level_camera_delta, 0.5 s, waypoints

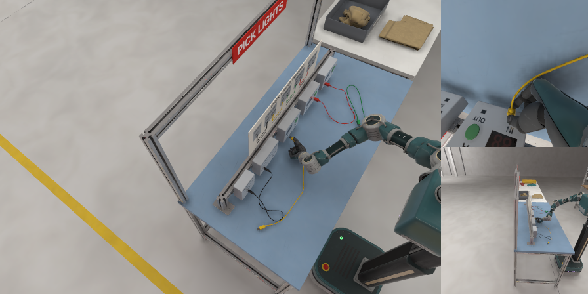R 282 1344 800, -26 -1 97, 0 100 1, 1, tips 13 35 125, 16 57 127, 6 45 63, -10 43 56, -22 42 51. Base. Camera 2252, -8 86 50, 100 9 0

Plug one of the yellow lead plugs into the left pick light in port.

R497500502498498502499t503513497i503487496m500499501r500500500l501499500 B500500500
